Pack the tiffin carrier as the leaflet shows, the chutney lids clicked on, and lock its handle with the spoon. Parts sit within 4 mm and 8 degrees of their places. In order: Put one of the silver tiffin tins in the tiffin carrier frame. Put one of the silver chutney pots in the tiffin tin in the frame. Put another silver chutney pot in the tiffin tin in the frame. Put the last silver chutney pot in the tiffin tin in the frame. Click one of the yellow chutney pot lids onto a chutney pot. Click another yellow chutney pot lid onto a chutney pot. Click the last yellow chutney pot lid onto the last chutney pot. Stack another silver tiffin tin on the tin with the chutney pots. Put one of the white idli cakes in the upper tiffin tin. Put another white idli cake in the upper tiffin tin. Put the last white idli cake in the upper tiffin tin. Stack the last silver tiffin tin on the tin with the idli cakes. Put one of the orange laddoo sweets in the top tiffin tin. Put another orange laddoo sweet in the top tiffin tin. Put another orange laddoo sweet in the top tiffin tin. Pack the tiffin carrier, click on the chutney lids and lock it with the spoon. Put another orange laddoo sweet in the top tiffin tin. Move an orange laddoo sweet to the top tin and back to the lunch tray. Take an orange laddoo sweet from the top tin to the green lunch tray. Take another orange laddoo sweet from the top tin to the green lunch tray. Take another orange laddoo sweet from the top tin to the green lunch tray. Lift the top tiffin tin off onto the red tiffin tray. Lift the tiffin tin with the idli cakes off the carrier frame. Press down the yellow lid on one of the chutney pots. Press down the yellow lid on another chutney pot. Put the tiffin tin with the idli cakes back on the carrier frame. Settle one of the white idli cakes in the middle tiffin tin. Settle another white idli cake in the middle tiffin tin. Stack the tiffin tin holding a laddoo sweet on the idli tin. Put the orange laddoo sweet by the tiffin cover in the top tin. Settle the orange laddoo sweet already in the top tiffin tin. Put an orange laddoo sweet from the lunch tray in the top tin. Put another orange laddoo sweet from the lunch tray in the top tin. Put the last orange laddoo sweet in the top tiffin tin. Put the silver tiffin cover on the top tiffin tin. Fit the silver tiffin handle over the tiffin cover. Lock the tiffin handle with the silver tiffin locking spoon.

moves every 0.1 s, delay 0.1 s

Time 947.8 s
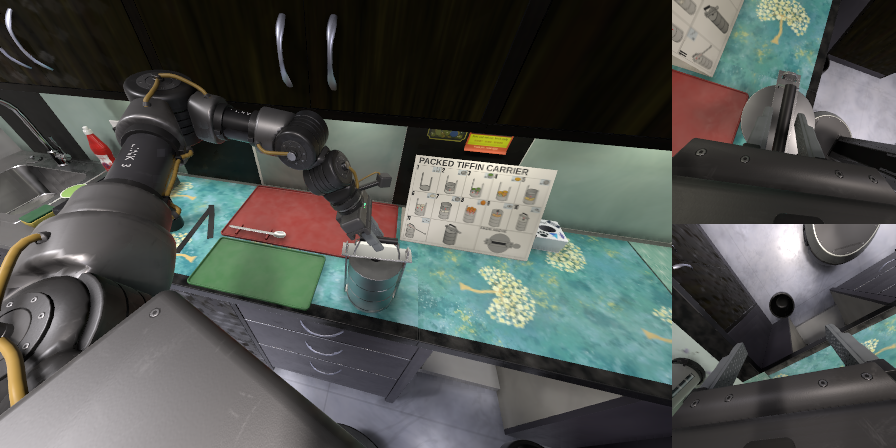C544 R651588222500600500416500554110e624493171 L526611347556583492487500401032e428539359 E533544

L500495500
L499489500
L497482501500501501500
L488481505
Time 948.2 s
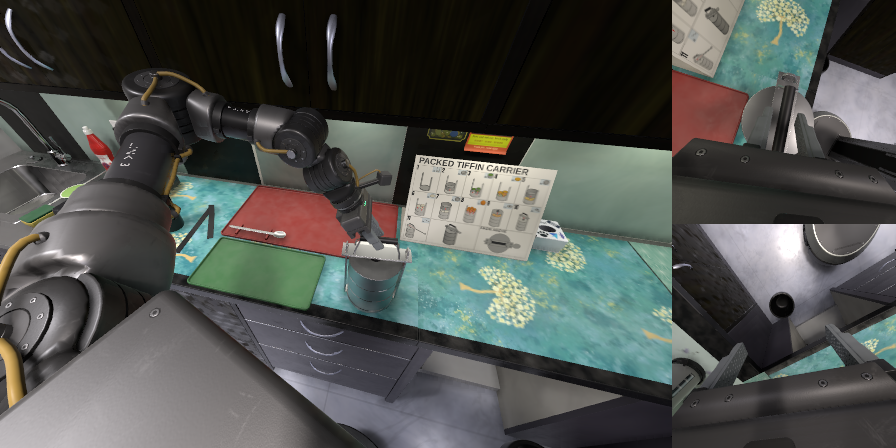C544 R651588222500600500416500554110e624493170 L526609347556583492486500401032e427538359 E533544

L475487511501502503500
L461498518501503504500
L452506524501503505500
L448514527501502506500e464506488
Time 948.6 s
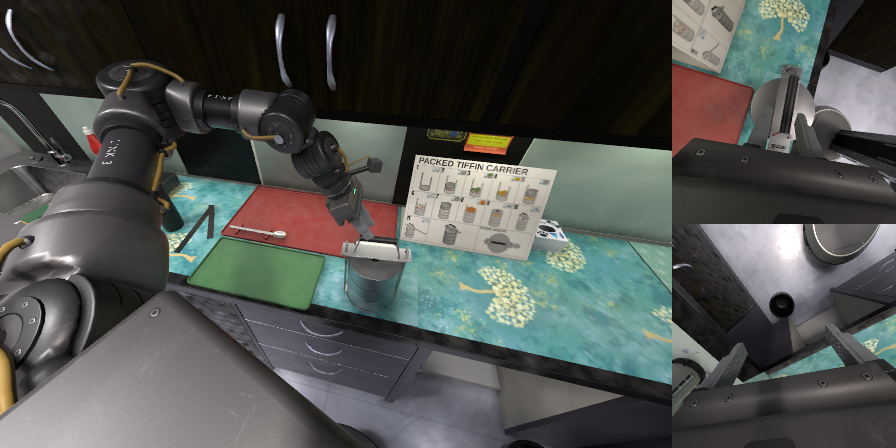C544 R651588222500600500416500554110e623493171 L518604351553585492484500401032e420535357 E533544

L449520528501500506500e468507488
L451525528501499506500e472510489
L454529529501498505500e475513490
L457532528501498505500
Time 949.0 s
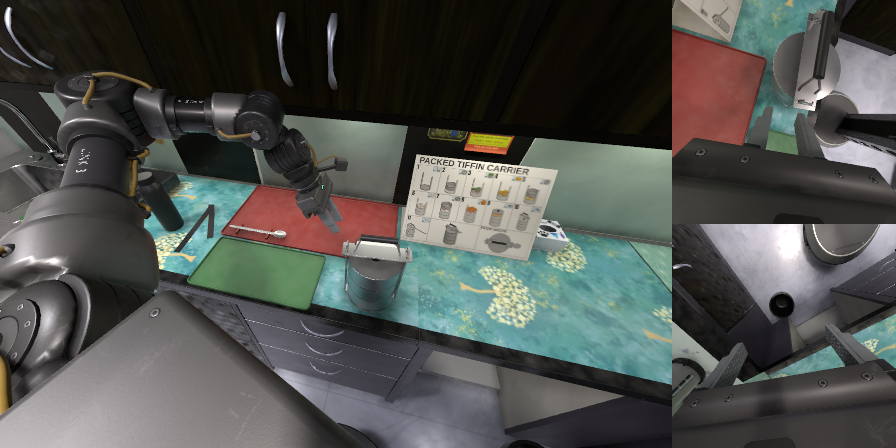C544 R651588222500600500416500554110e624493170 L499610361546588492483500401032e407538352 E533544

L458535528500498504500
L459535528
L459535528
L459535529501500501500
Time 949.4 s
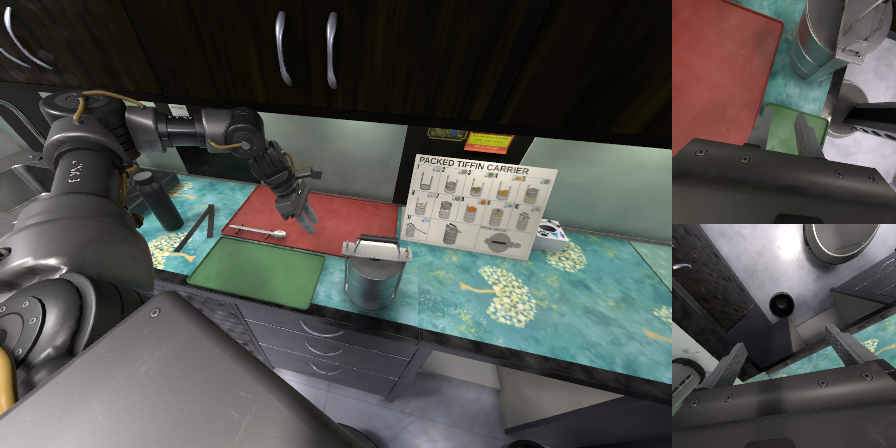C544 R651587222500600500416500554110e623492170 L482623372542590493485499401032e399544349 E533544

L460534530501501502500
L460534532501502503500
L461533533501503504500e507505506
L461532535501503505500
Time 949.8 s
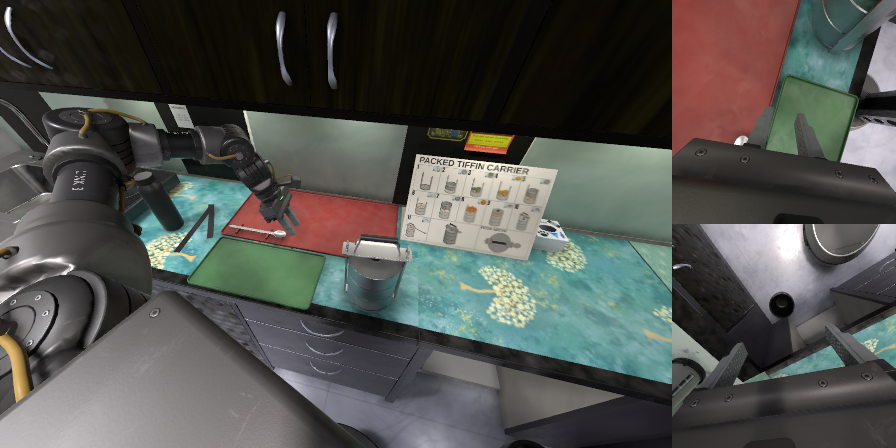C544 R651587222500600500416500554110e624492171 L467636384540591493483500401032e397550348 E533544

L462530536502504505500
L465528533502503505500
L471523528502503505500
L478516521501502504500
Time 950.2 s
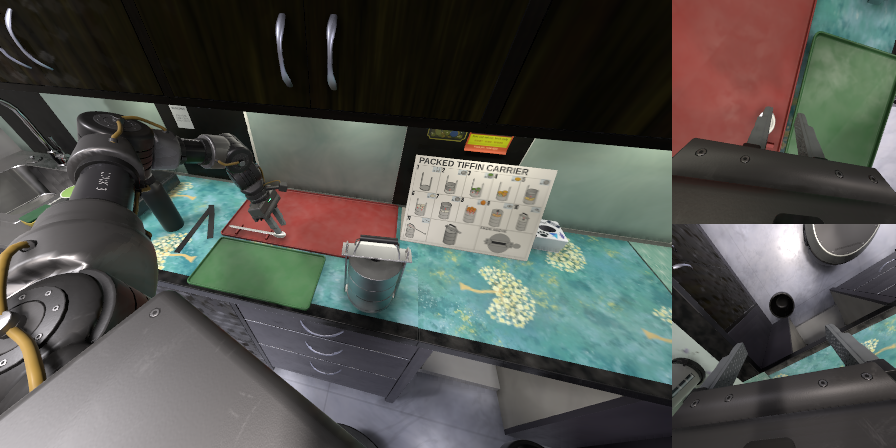C544 R651588222500600500416500554110e624493170 L452649397535594492479500402032e403553352 E533544

L487510513501501503500
L493505506
hold
hold
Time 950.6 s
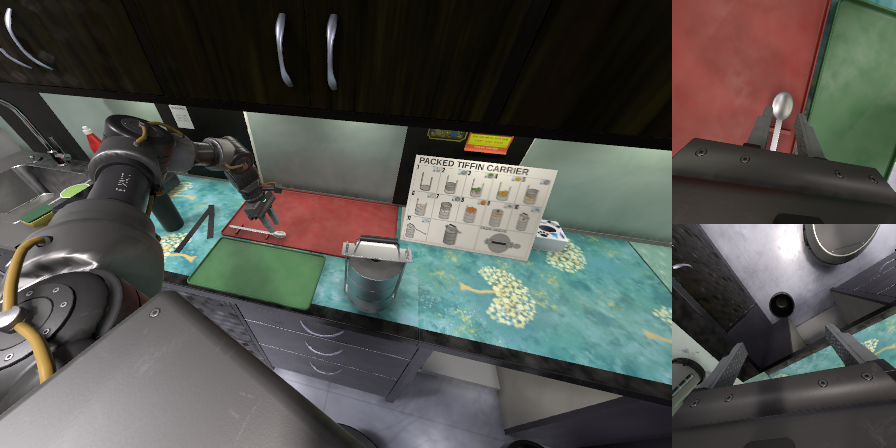C544 R651588222500600500416500554110e624493170 L446654403530595493477500403032e408555354 E533544

hold
hold
L500500501500500500516
hold
hold
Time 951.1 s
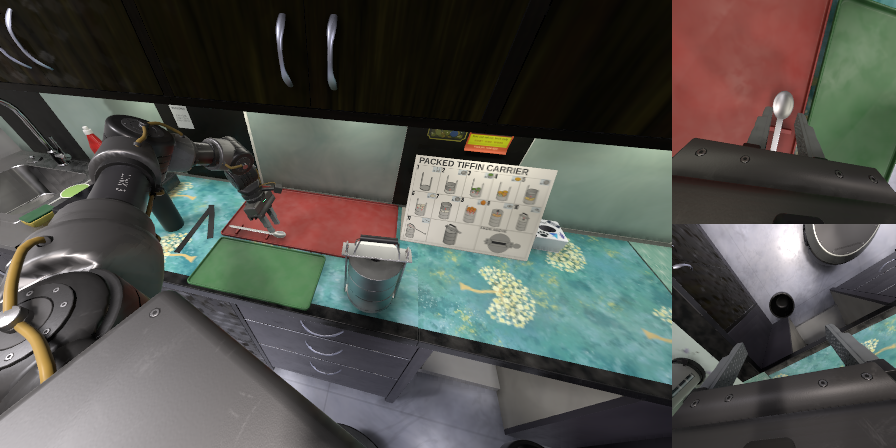C544 R651588222500600500416500554110e624493171 L445654403530595493477500403032e408555354 E533544

hold
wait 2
L501501499
L501503499
L503508499
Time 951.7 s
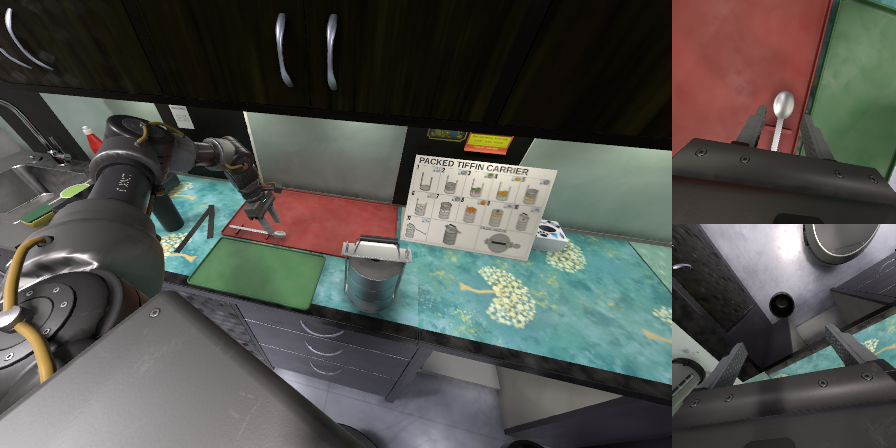C544 R651588222500600500416500554110e624493171 L446654403530595493477500403048e408555354 E533544

L505515499
L507521499
L507522499
L505519499
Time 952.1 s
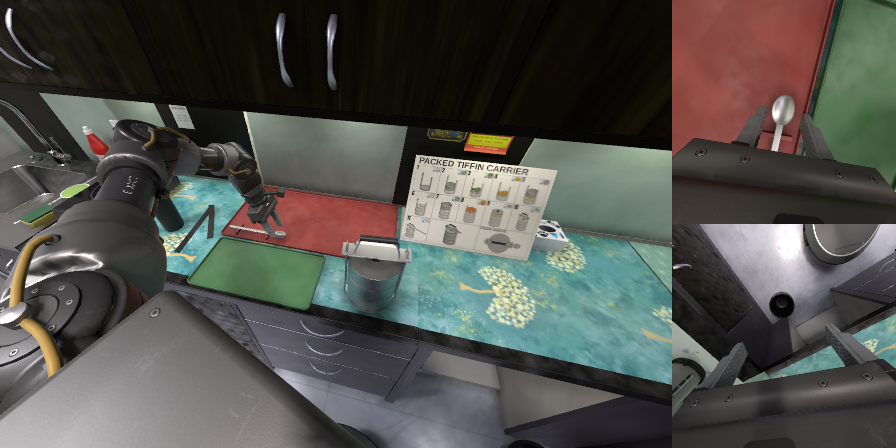C544 R651588222500600500416500554110e624493171 L447659403530595493477500403048e410558355 E533544

L503512499
L502506499
hold
hold
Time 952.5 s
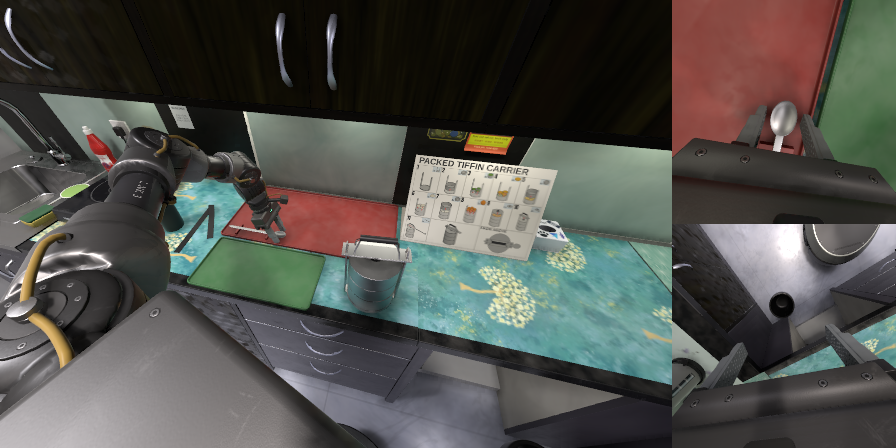C544 R651588222500600500416500554110e624493170 L449664402530595493477500403048e412562356 E533544

hold
L499500500500500500472
hold
hold
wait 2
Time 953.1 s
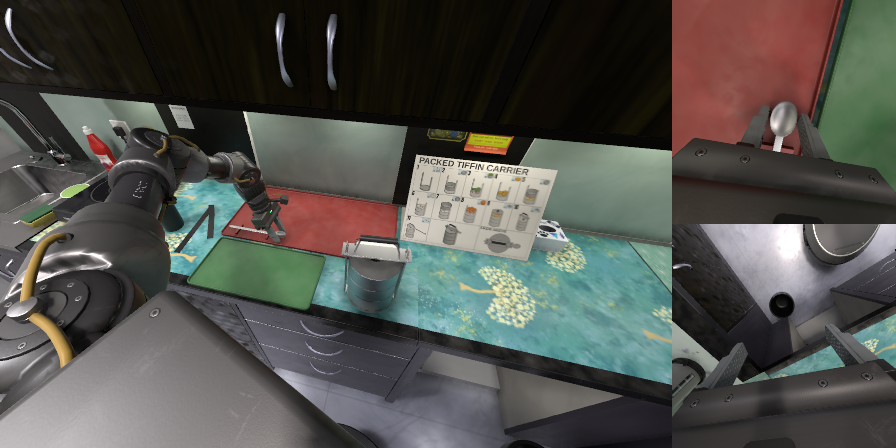C544 R651588222500600500416500554110e624493171 L449664402530595493477500403034e412562356 E533544

hold
L500499500
L500496500
L501492499
L503484495
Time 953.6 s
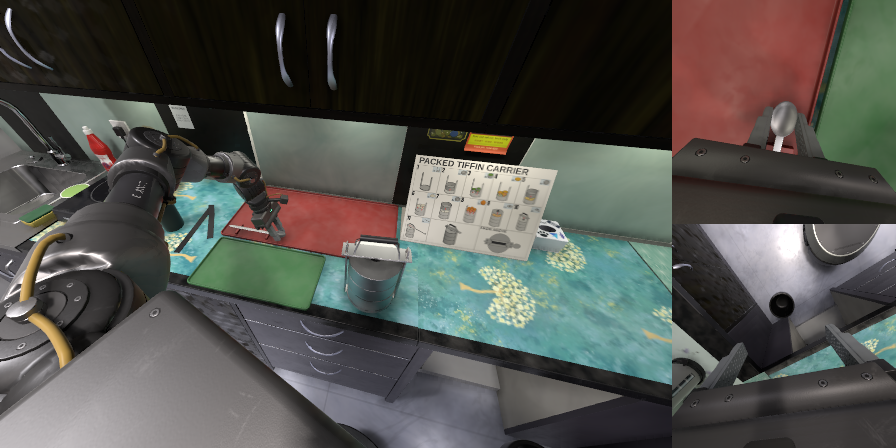C544 R651588222500600500416500554110e624493170 L449664402530595493477500403031e412561356 E533544

L507476488500501500500
L513469475500502500500
L518465464500503500500e473483486
L522464457500503500500e473486485
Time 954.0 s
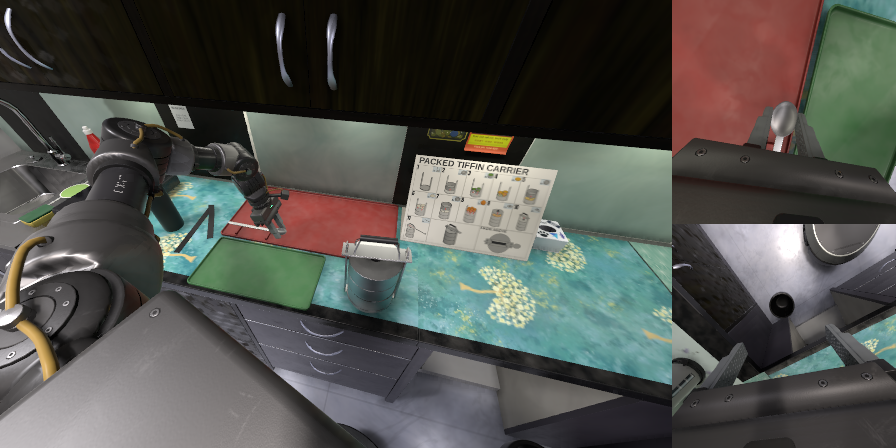C544 R651588222500600500416500554110e624493170 L452654396530595493476501403031e407556353 E533544

L524464455499503500500
L527465454499503500500
L528466454499503500500
L529466454499503500500
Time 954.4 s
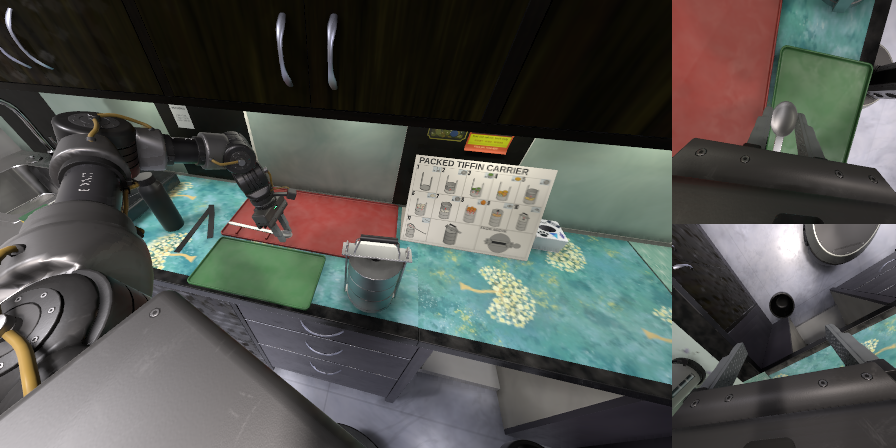C544 R651588222500600500416500554110e624493171 L462641379530595492472501404031e397551348 E533544

L530467454499503500500
L531468454499503500500
L533469455499503500500e512484506
L535471456e519481509
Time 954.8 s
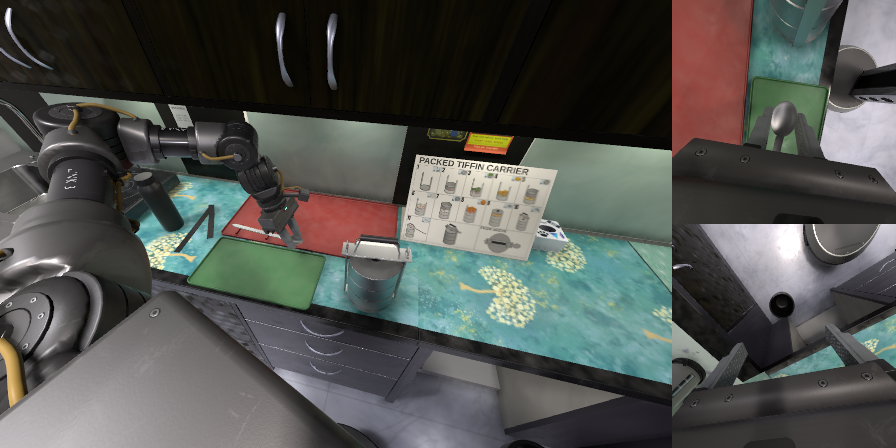C544 R651588222500600500416500554110e624493171 L473628362530595491469501405031e396547348 E533544

L537472457
L540474458
L543476460
L547479462
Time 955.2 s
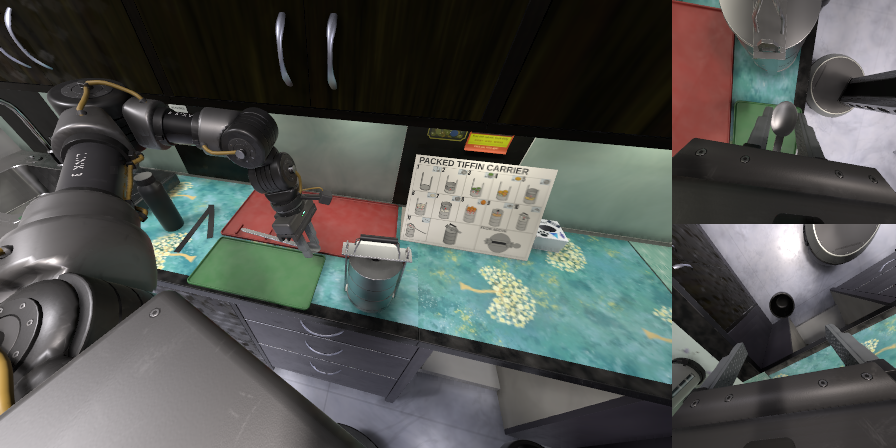C544 R651588222500600500416500554110e624493171 L487617345529595491468501405031e405540351 E533544

L550482465499499500500e559475515
L553485469500497500500
L555488473500496500500
L558492476500495500500
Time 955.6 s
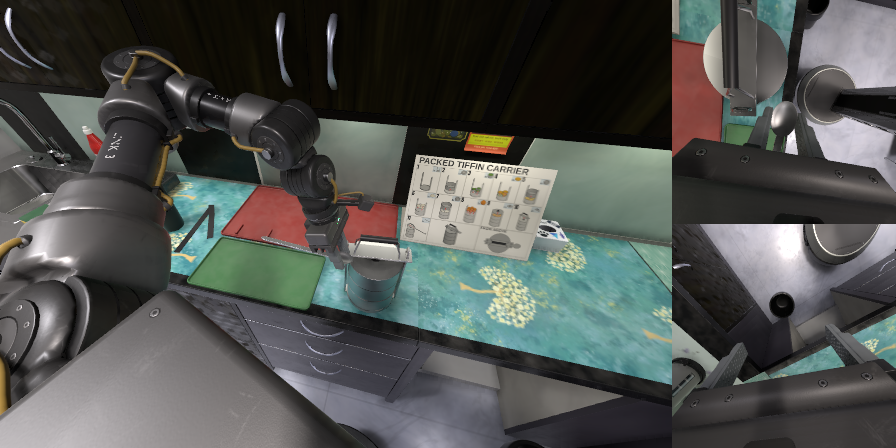C544 R651588222500600500416500554110e624493171 L507611333529595491470500405031e426531357 E533544

L559495479500494500500
L560497482500492499500e569490496
L561498485500491499500e567492491
L561500487500491500500e565495488
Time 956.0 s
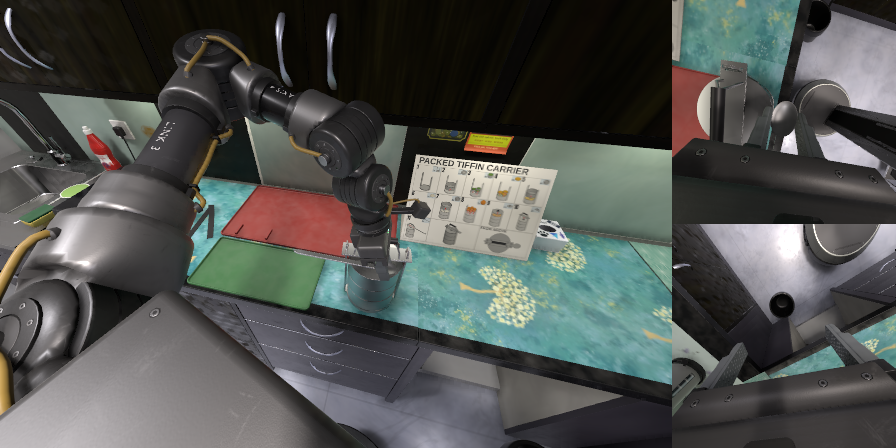C544 R651588222500600500416500554110e623493171 L529609325530595493479500402031e454526358 E533544

L562502489500491500500e563499485
L562503493500491499500
L562504496501491499500
L561506501501493499500
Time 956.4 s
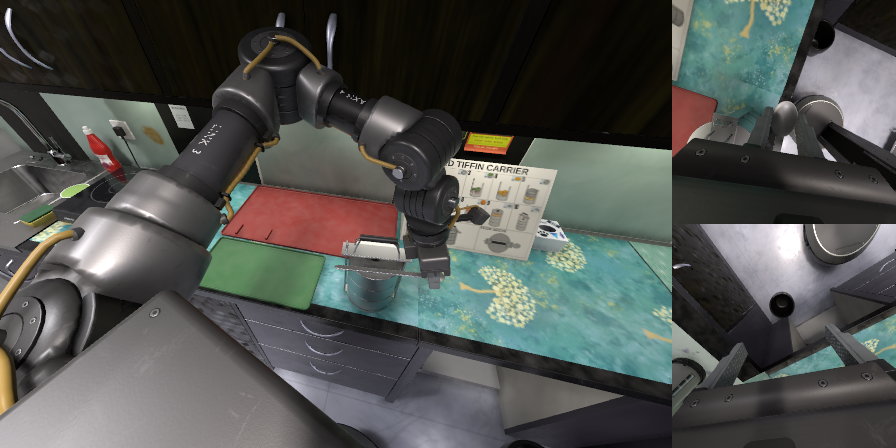C544 R651588222500600500416500554110e623493171 L553610321530595496491499400031e478525353 E533544

L561507506501495499500
L560509512500498500500
L559511517500501500500
L557512523500503499500
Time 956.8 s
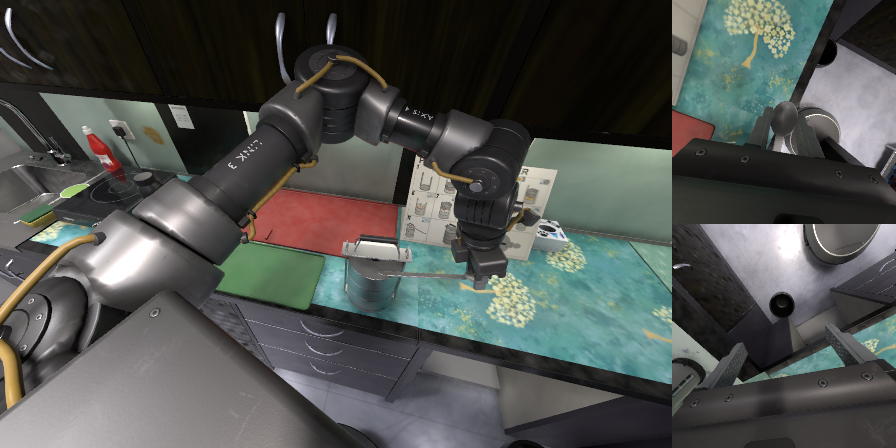C544 R651588222500600500416500554110e623493171 L577613323530595498496499400031e498529344 E533544

L554513526501505499500
L545512527501506499500
L535510523501507499500
L523506518501505499500
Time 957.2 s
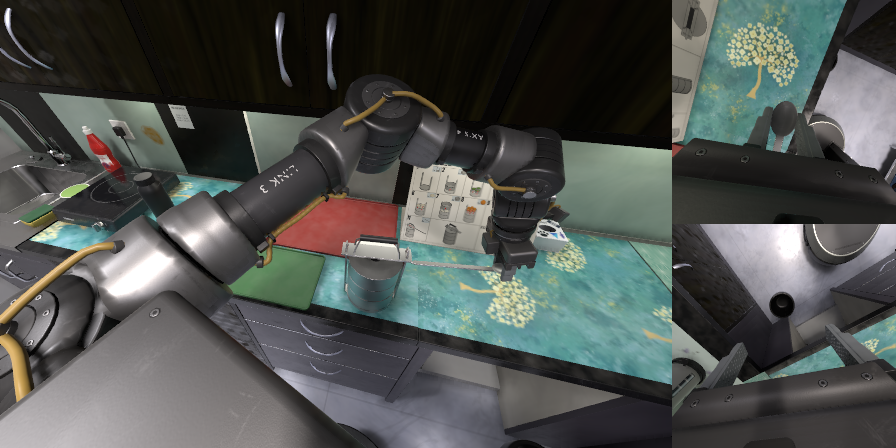C544 R651588222500600500416500554110e623493171 L596618331530595496489499401031e513536334 E533544

L513503512501504499500
L505500507
hold
L499500501
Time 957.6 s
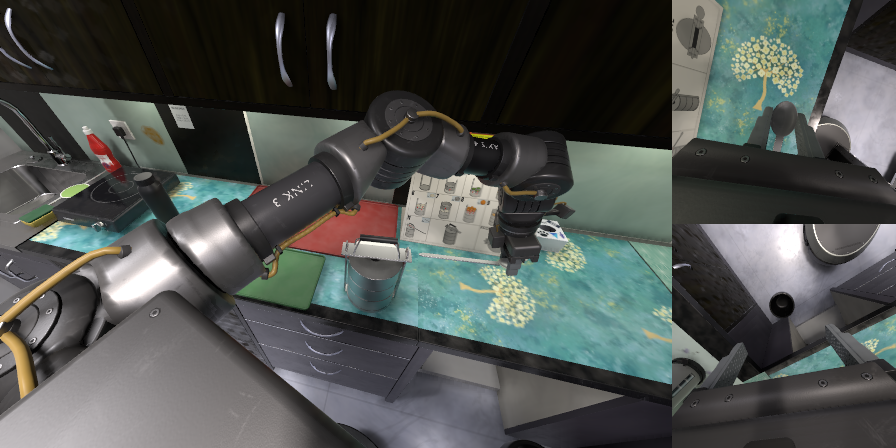C544 R651588222500600500416500554110e623493171 L602619335531595495485500401031e519539328 E533544

hold
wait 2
L498500500
L495500501
L492500501
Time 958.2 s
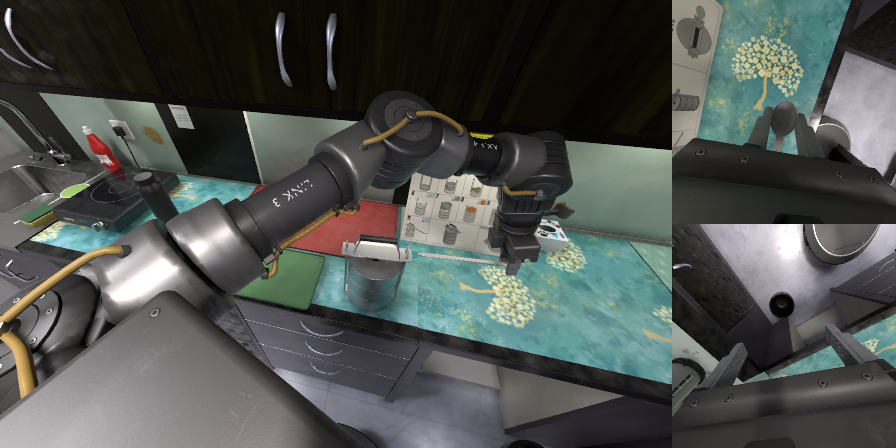C544 R651588222500600500416500554110e623493171 L601619335531595496485500401031e519539329 E533544

L489500502
L488500502
L488501502
L489501502
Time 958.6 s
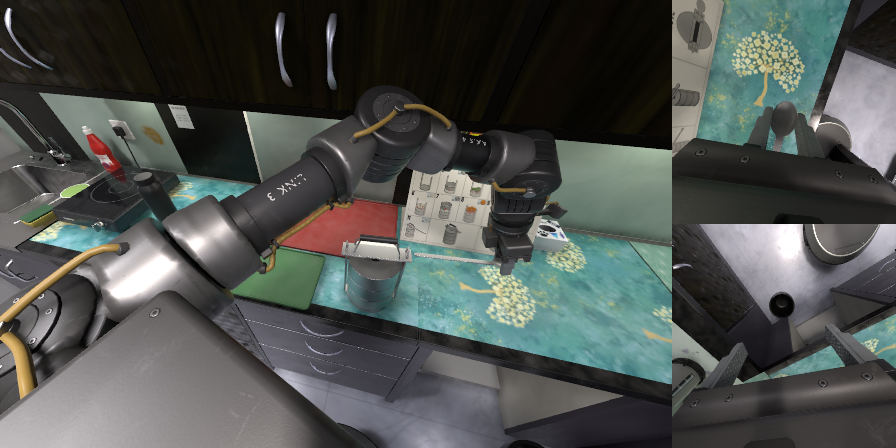C544 R651588222500600500416500554110e623493171 L598619336531595496485500401031e515538332 E533544

L490500501
L492499501
L495499501500500501500
L497500501
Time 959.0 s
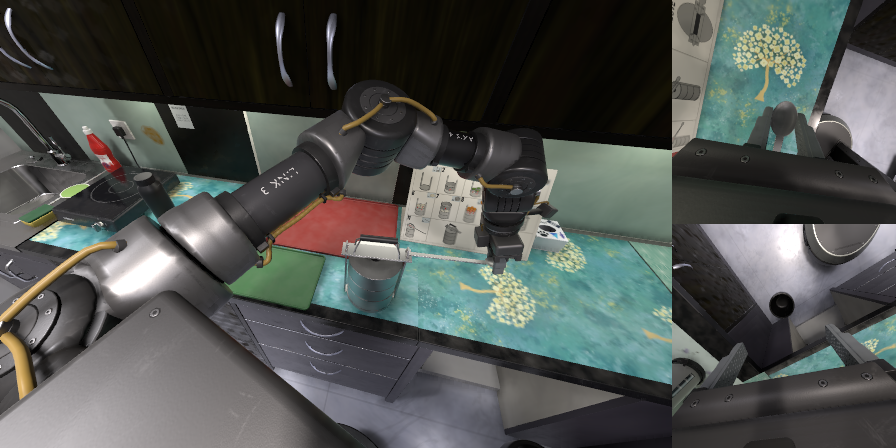C544 R651588222500600500416500554110e623493171 L594620336531595496485500401031e512538336 E533544

hold
hold
hold
L496500500
L491500501
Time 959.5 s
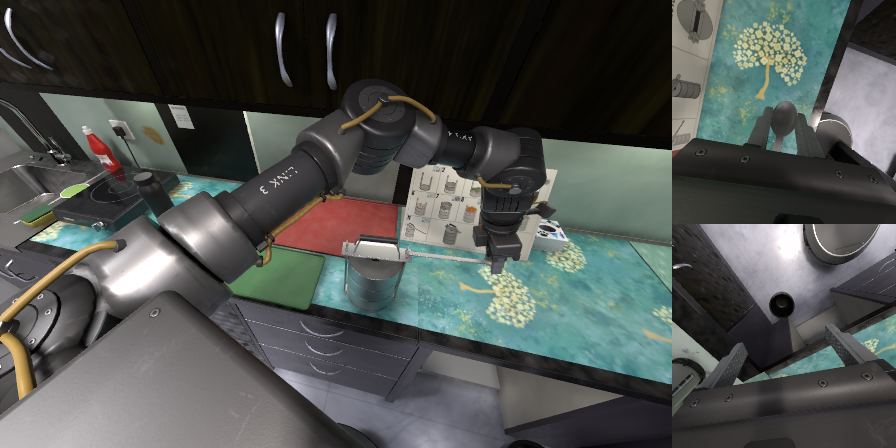C544 R651588222500600500416500554110e623493171 L593620337530595496485500401031e512537336 E533544

L479499503
L467499505
L458500507e462492527
L453501507499500500500e458492527
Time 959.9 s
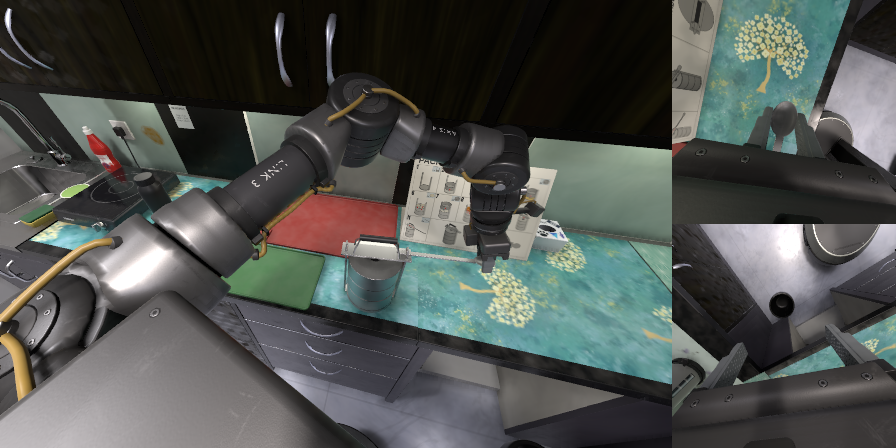C544 R651588222500600500416500554110e623493171 L586620338530595496485501401031e505536341 E533544

L452500507
L455500506
L461500506
L468500504
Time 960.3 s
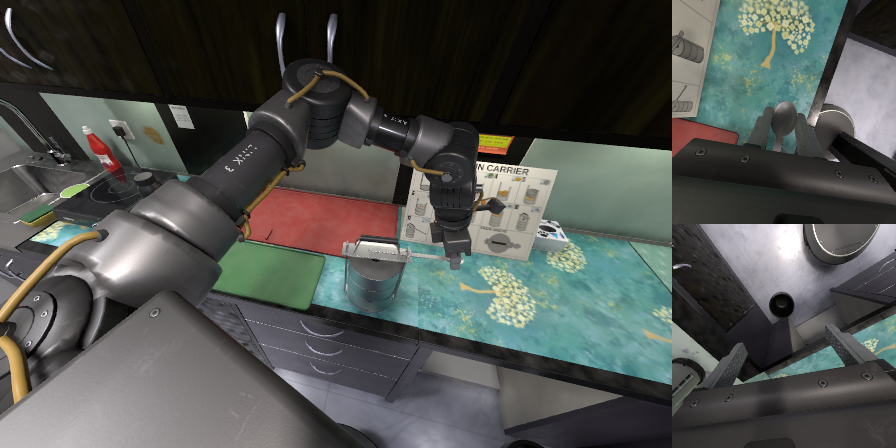C544 R651588222500600500416500554110e624493170 L569620340531595496485500401031e489534351 E533544

L477500503
L483500502
L489500502
L493500501
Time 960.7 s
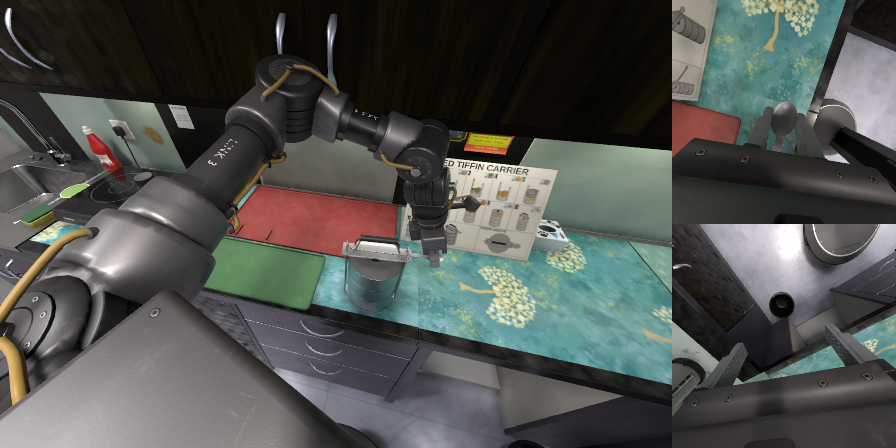C544 R651588222500600500416500554110e624493170 L559620342531595495485500401031e480533355 E533544

L496500501
hold
hold
hold
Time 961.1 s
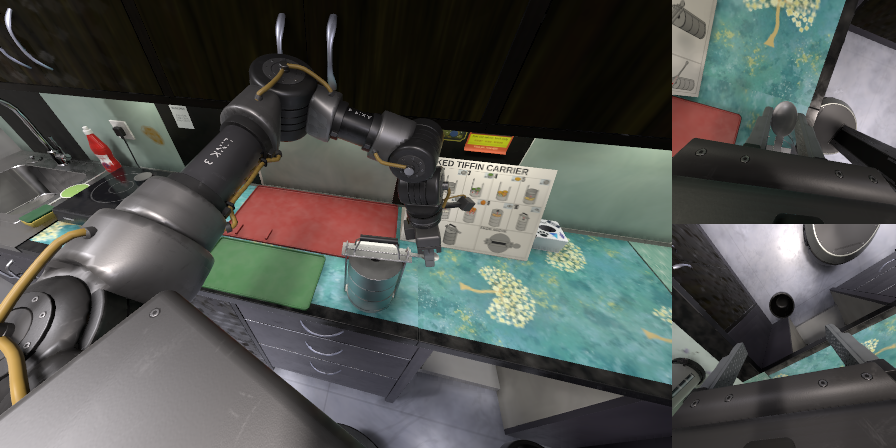C544 R651588222500600500416500554110e624493171 L557620342531595495485500401031e478533355 E533544

L498500500
L496500500
L492500501
L490500501
L490500501
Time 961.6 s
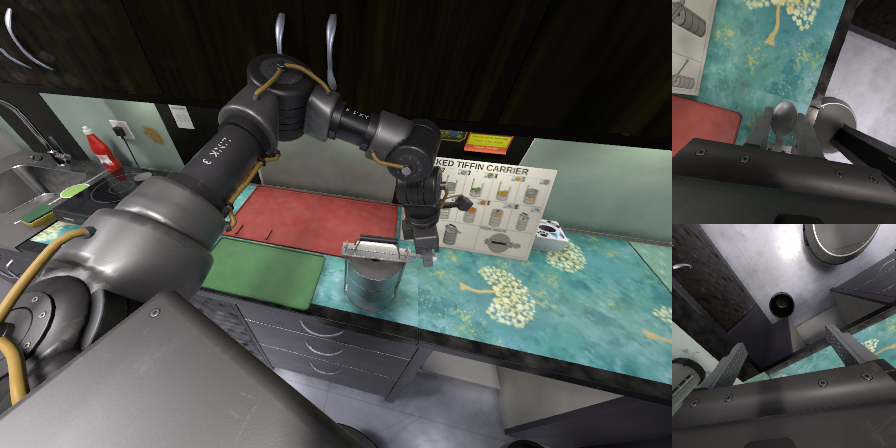C544 R651588222500600500416500554110e623493171 L555620342531595495485500401031e477533356 E533544

L493500501
hold
hold
L500500500
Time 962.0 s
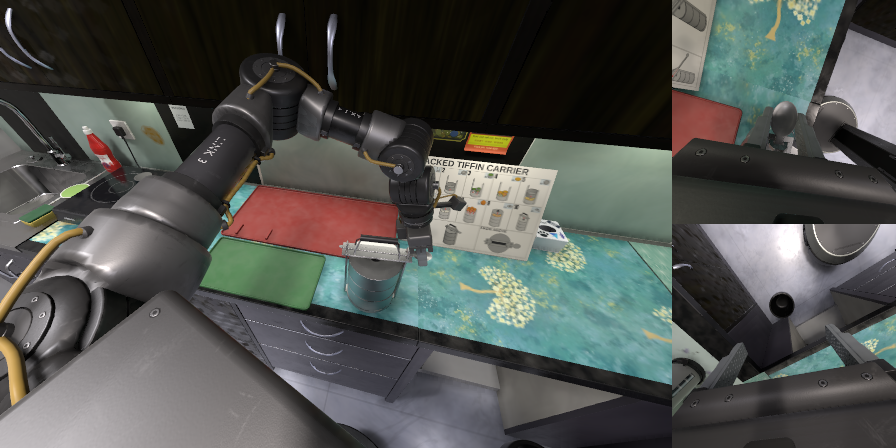C544 R651588222500600500416500554110e624493171 L553620343531595495485500401031e474533357 E533544

hold
hold
L499500500500500500535
hold
L500500500
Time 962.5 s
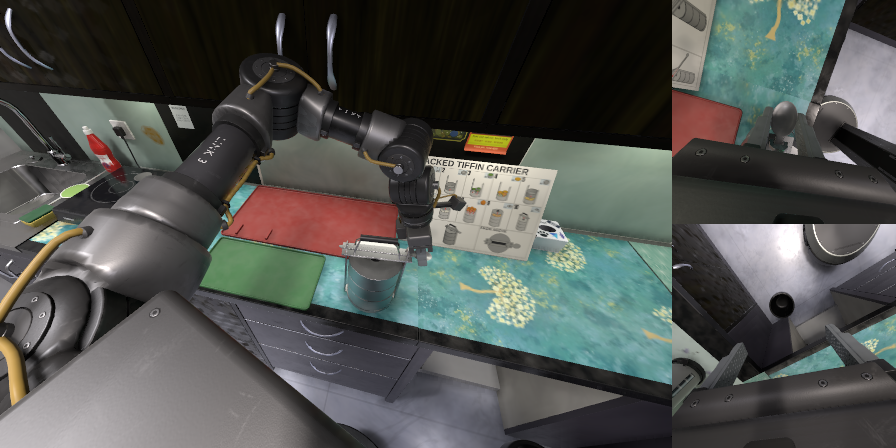C544 R651588222500600500416500554110e624493171 L553620343531595495485500401031e474533357 E533544

hold
hold
hold
hold
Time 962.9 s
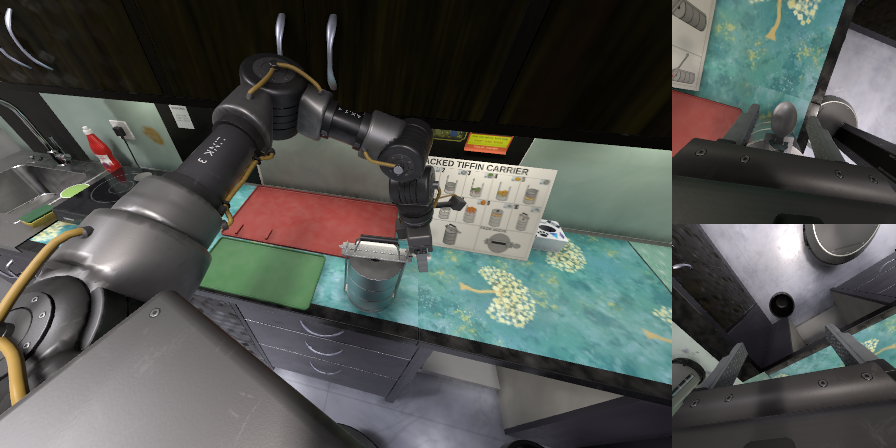C544 R651588222500600500416500554110e624493171 L553620343530595495485500401066e474533357 E533544

hold
L501498499
L503495499
L509488495
L516478488
L521471477
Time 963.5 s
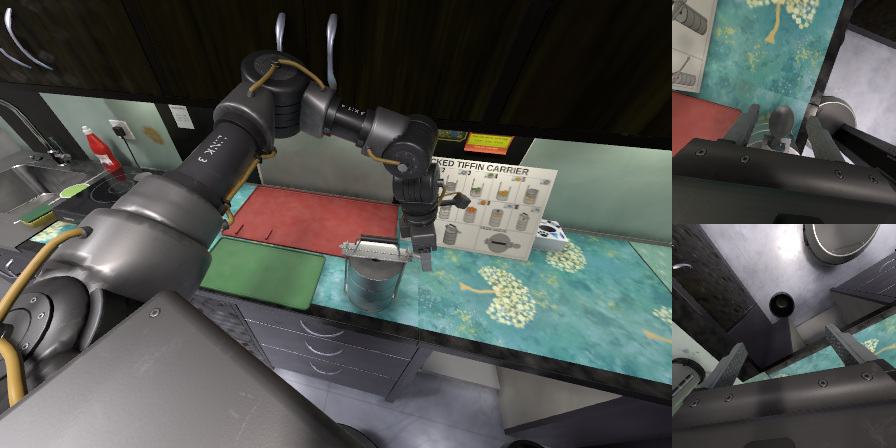C544 R651588222500600500416500554110e624493170 L555618342531595495485500401066e476532356 E533544

L523469466
L521472461e525478482
L517477461e522480483
L511483469
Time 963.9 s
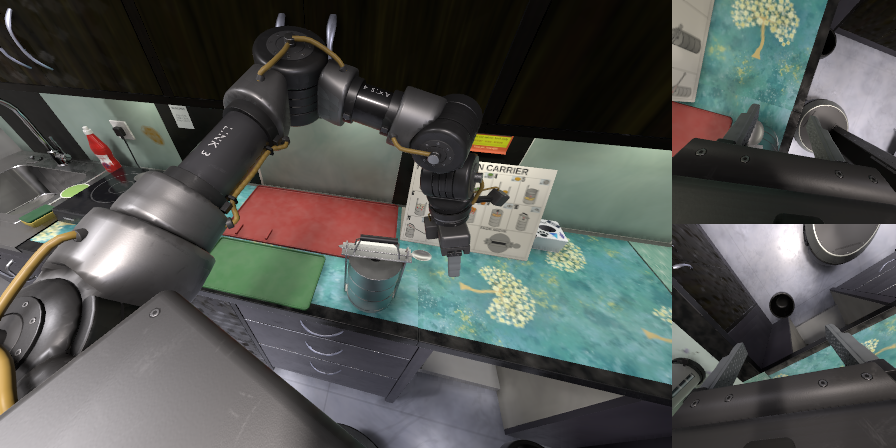C544 R651588222500600500416500554110e623493171 L563606329530595495485500401066e484525351 E533544

L506490480
L502495491
L500499497
hold
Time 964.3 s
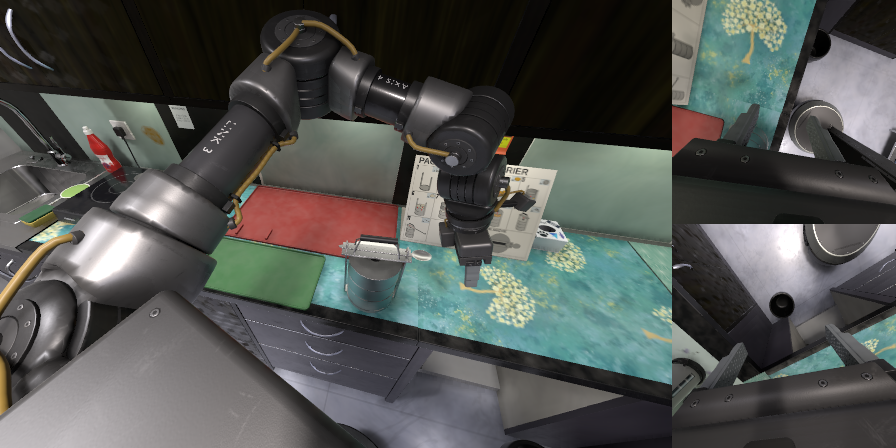C544 R651588222500600500416500554110e624493171 L565603322530595495485500401066e489521347 E533544

hold
hold
hold
hold
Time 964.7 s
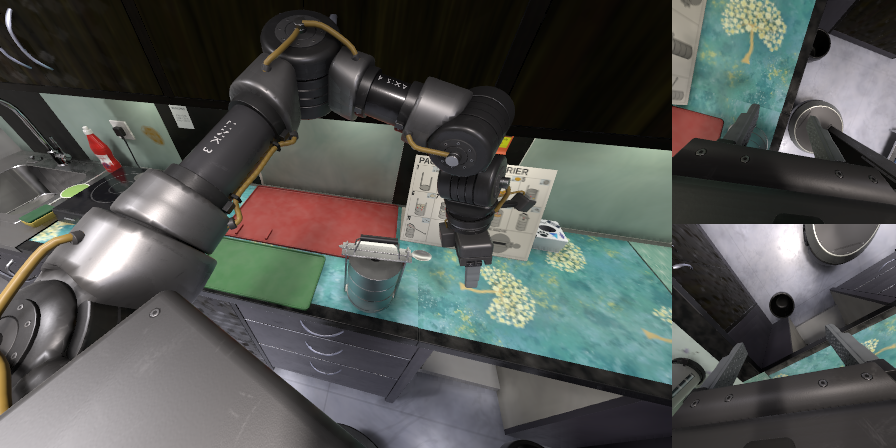C544 R651588222500600500416500554110e624493171 L566603322530595495485500401066e489521347 E533544

hold
hold
hold
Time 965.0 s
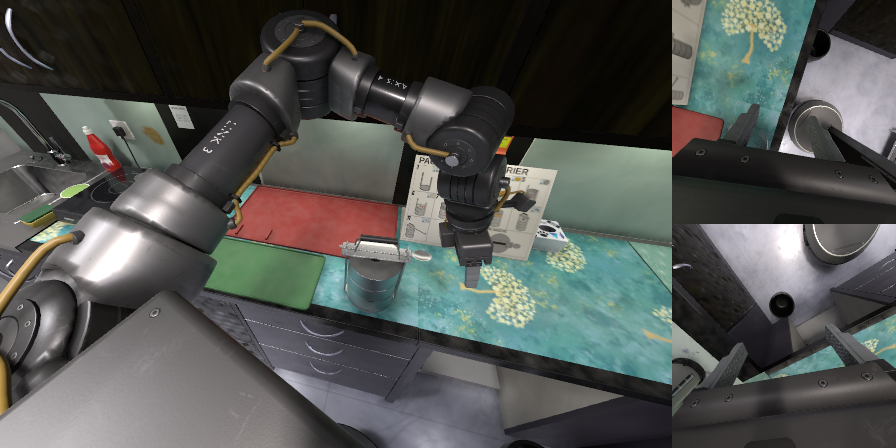C544 R651588222500600500416500554110e624493171 L566603322530595495485500401066e489521347 E533544

L500500500
done
